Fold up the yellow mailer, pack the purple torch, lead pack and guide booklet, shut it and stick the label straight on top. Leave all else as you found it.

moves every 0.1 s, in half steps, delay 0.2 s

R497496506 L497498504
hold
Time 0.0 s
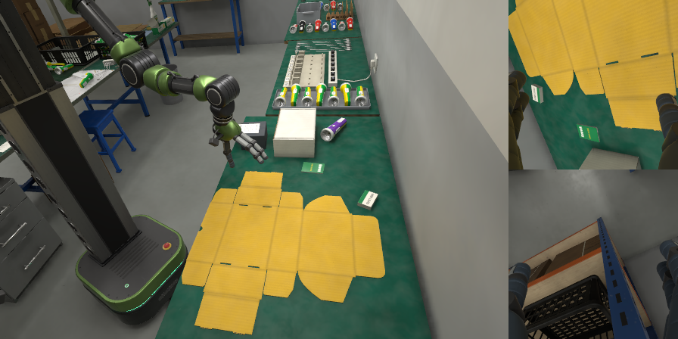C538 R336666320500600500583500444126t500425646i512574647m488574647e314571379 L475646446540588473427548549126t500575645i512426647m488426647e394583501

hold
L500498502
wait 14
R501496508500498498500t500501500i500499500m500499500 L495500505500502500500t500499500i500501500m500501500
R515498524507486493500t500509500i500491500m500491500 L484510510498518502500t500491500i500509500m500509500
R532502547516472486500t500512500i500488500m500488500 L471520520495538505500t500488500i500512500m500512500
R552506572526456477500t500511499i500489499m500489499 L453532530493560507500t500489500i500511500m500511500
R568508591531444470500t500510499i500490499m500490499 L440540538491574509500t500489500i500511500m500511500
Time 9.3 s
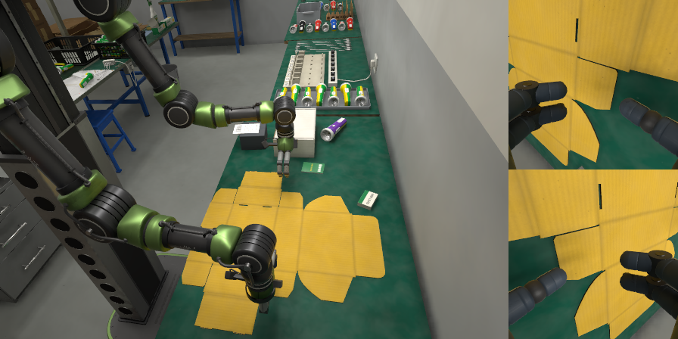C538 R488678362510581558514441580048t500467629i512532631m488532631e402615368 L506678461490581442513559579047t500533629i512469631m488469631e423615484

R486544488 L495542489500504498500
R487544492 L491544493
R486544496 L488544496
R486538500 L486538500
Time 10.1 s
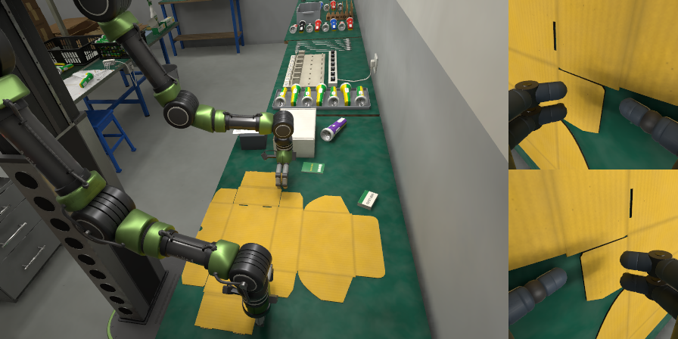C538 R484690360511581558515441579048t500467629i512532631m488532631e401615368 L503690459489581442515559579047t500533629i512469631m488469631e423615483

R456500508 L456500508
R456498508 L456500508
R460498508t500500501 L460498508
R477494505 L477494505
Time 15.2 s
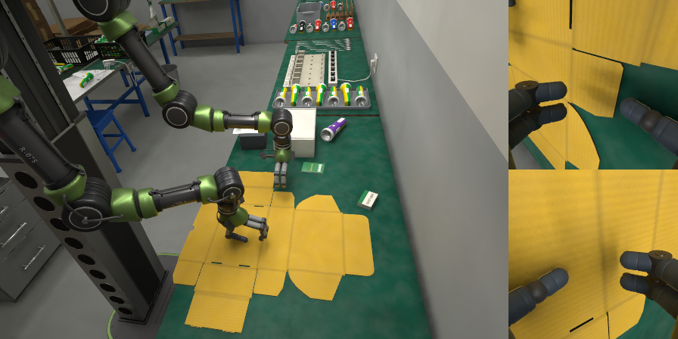C538 R477691404548587491586451484046t500469629i512532631m488532631e384619381 L502688457489577437513564576048t500533630i512469631m488469631e422615484

L495512481
L495506479
Rt500489504 L495502479
Rt500488504 L494502483
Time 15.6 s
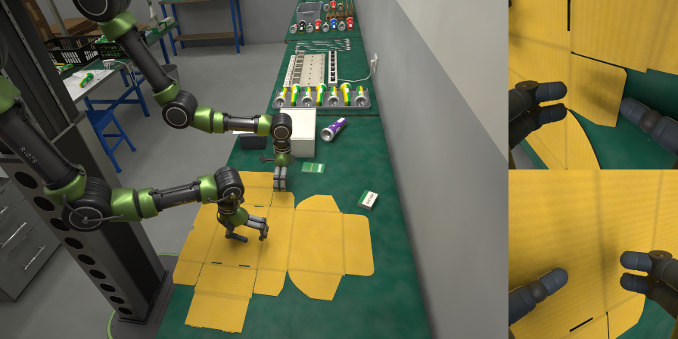C538 R477691403548587491586451484046t500468629i512532631m488532631e384619381 L501690454488577437514564575047t500533630i512469631m488469631e422615483

L496496485t500500499
L496490487t500499500
L496480487
Rt500488504 L496468487t500496500
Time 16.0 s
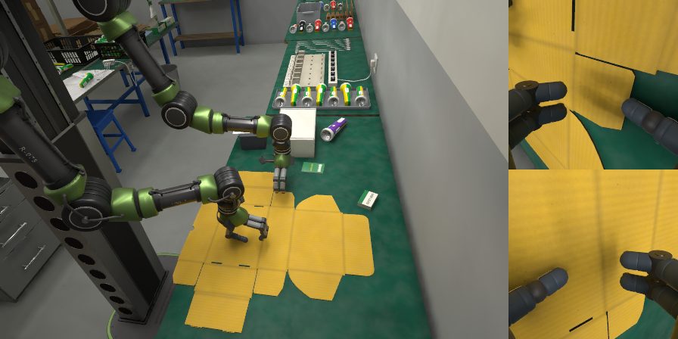C538 R478691404548587491586451484046t500468629i512532631m488532631e384619381 L501690452488577438514564576050t500535629i512469631m488469631e422615483

L494460485t500494500
Rt500487504 L493454479t500492499
L492452469t500491499
L490450458t500490499
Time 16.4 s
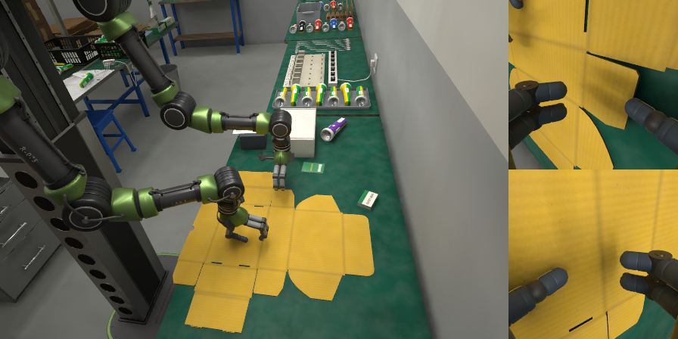C538 R478691404548587491586451484047t500468629i512532631m488532631e384619381 L501685451488577438514563576052t500538630i512469631m488469631e421615482

L487454448t500490499
Rt500487504 L487460439
L485470433
L486480431t500500502
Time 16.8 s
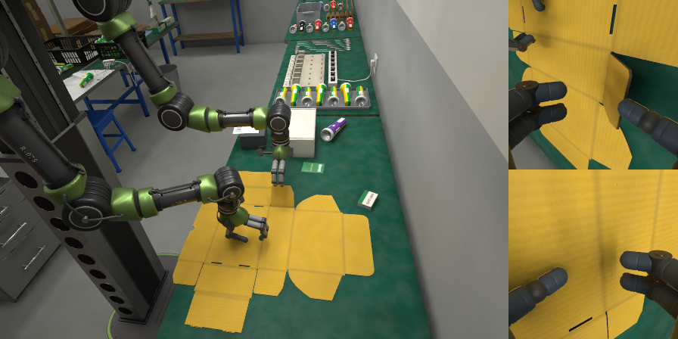C538 R478691404548587491586451484047t500468629i512532631m488532631e384619381 L500676447489578438514563577043t500529627i512469631m488469631e419616481

Rt500486504 L484494429500502500500t500504503
L484514427506500499500t500506504
L484532427512500498500t500509504
L484550429517500496500t500511505
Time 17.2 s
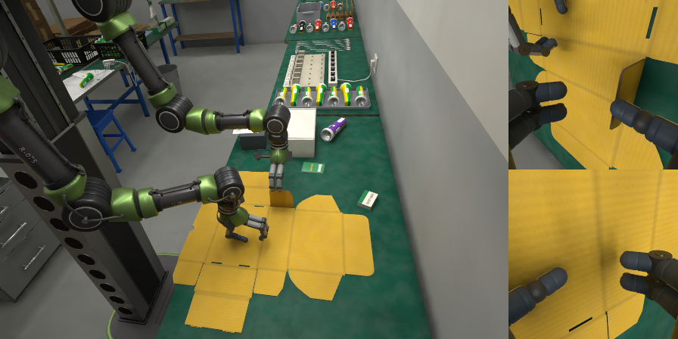C538 R478691403548587491586451484047t500468630i512532631m488532631e385619381 L498673436488578438514563576038t500524627i512469631m488469631e419616479

L485560437519500497500t500515505
L488558446519500497500t500510502
Rt500486503 L490550456517500496500t500506501
L491544466
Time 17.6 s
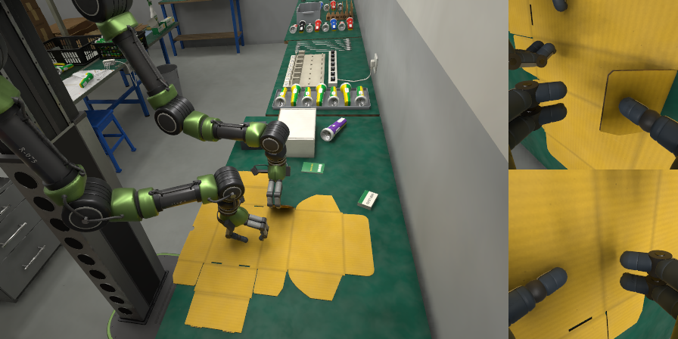C538 R478691403548587491586451484047t500467630i512532631m488532631e385619381 L496681425490583446515555582048t500534631i512469631m488469631e420615474

R484504500498504498500 L493532479t500501500
R462490500500514500500t500487503 L495520489t500499499
R430474506500522500500 Lt500498499
R402464510500524502500 Lt500498499
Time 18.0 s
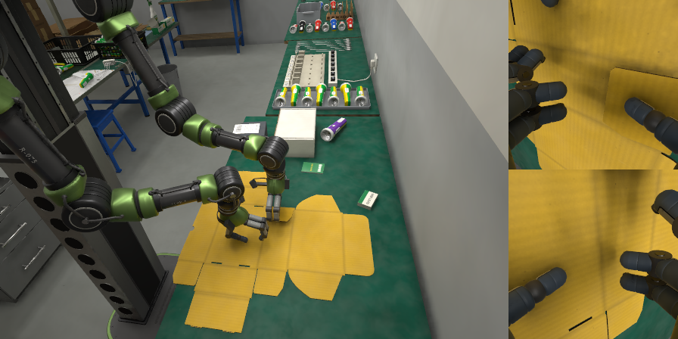C538 R477691403548587490585451483049t500466630i512532631m488532631e384619381 L495688420491587451516550585052t500538631i512469631m488469631e421614470

R383462515498520502500t500495501 Lt500498499
R368468517t500506498 Lt500498499
R362480520498504502500t500510497 L501488510t500498499
R360492520498496502500 L504466531t500498500
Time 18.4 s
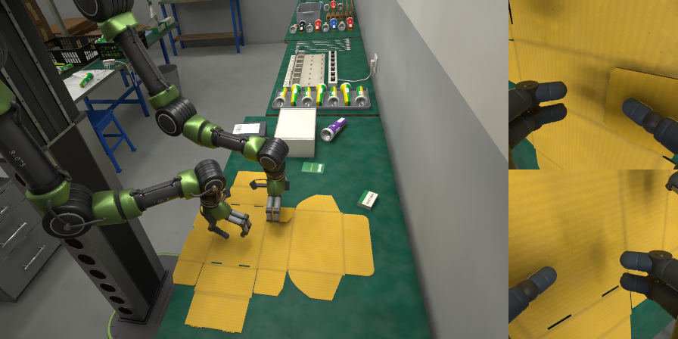C538 R462686405546588484583452473058t500457633i512532631m488532631e373620378 L495688419491587451516550585049t500535630i512469631m488469631e421614470

R362502518500490502500 L500456557
R368510515502486500500t500502499 L492460582
R383518513502482498500 L470478584
R402526508503480496500 L440498568
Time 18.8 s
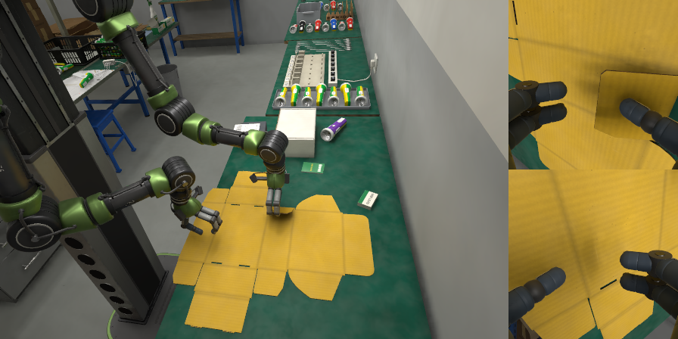C538 R439684408545588484584452475049t500466630i512532631m488532631e358619369 L495683425491587451516550585047t500533629i512469631m488469631e420615472

R431526504503482496500 L417520528
R460518500 L406540478
L417552447
L439556445
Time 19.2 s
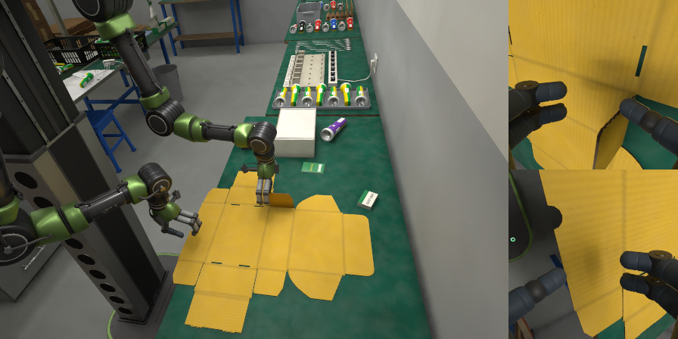C538 R425688410548587490585451483048t500467630i512532631m488532631e349615357 L486683434491587451516550585047t500533629i512469631m488469631e410618478

R498502500500500500500 L464548458
hold
L491514491
Lt500503502
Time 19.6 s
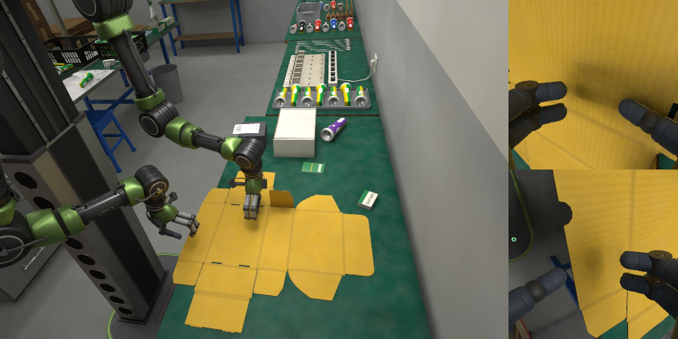C538 R423689409549587491585451484048t500467630i512532631m488532631e348614356 L477691426491587451516550585045t500531628i512469631m488469631e404619479

Lt500504503
Lt500505503
Lt500506504
Lt500507504
Lt500508504
R500500500 Lt500508504
Lt500509505
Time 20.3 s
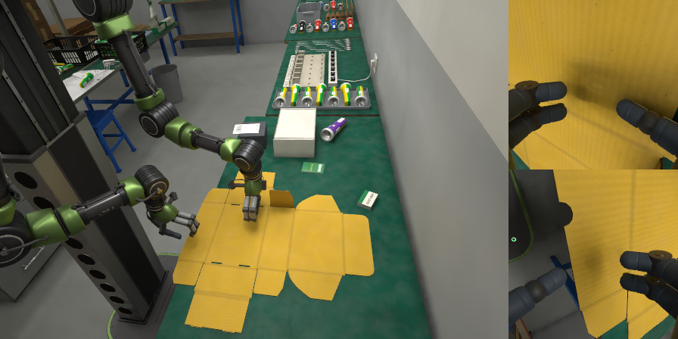C538 R423689410549587491585451484048t500467630i512532631m488532631e348614356 L476692426492587452516549586044t500530628i512469631m488469631e404619479

hold
Lt500510505
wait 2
R504518501 Lt500511505
R510534501
R514544500498500498500 Lt500512505
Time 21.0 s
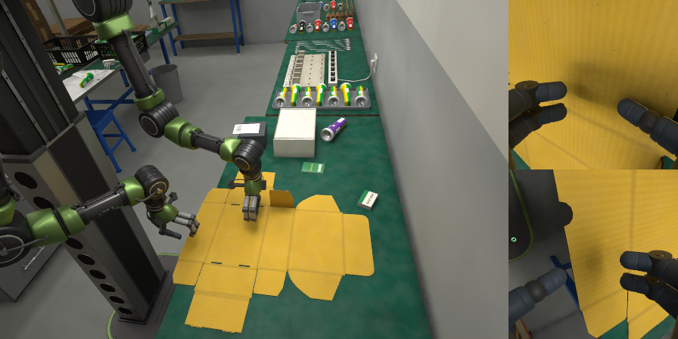C538 R423689410549587491585450484048t500467630i512532631m488532631e348615356 L476691425492587452516549586045t500531629i512469631m488469631e404619478

R518540499 Lt500512504
R525526498
R529512496 Lt500512504
R527494496501500496500 Lt500513504
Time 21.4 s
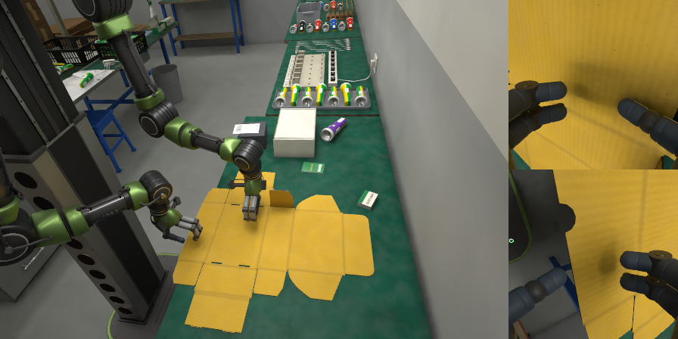C538 R425695410549586490585450484048t500467630i512532631m488532631e350615358 L476691425492587452516549586045t500531629i512469631m488469631e404619478

R521478497499500492500
R512460498498500486500
R508448499497500479500t500501500 Lt500514504
R512438498496500473500
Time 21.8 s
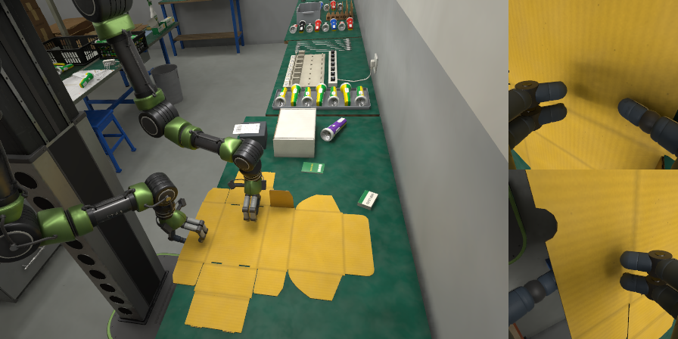C538 R429695409551586490584448484048t500466630i512532631m488532631e351616360 L476691425492587452516549586046t500531629i512469631m488469631e404619478

R519430497494500471500t500503499
R531428494495500477500t500504499
R543430494t500505499 Lt500514504
R560438491
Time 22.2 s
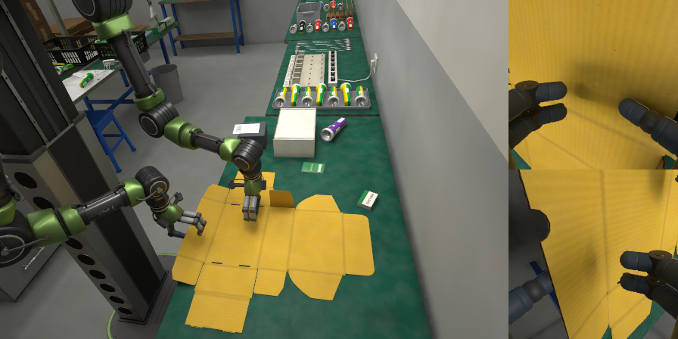C538 R431686408562578488577437486051t500464630i512532631m488532631e348614356 L476691425492587452516549586046t500532629i512469631m488469631e404619478

R572448490500500500500t500506498
R581466487503500510500t500506498 Lt500514504
R585484486503500521500t500506498
R581506487504500527500t500506498
